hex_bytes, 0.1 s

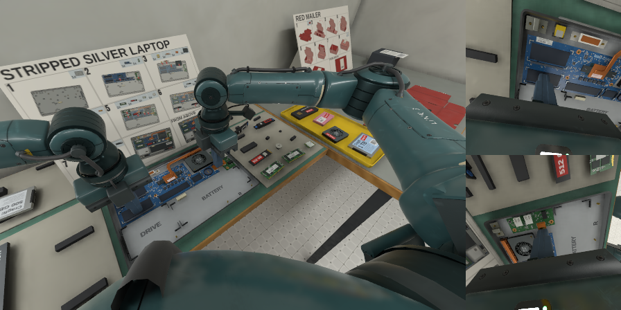R -41 370 334, 0 100 0, 61 0 -79, 0. L -218 375 204, 0 100 0, 79 0 61, 0. Base. Head -20 46. Camera 401, 0 72 70, 100 0 0

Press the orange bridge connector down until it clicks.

800800800800800800FFF800800800800800800FF1800800800800800
